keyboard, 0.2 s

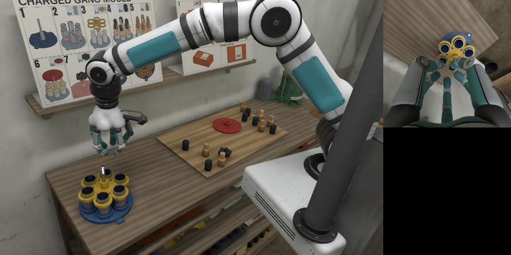R -203 502 695, -2 100 9, -91 2 -42, 31, tips 0 -24 146, 23 -7 146, 14 19 146, -14 19 147, -22 -7 147. Base. Camera 723, 4 52 86, 100 -7 0

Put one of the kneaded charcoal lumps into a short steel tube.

> d44 f10 w25 k1 e4
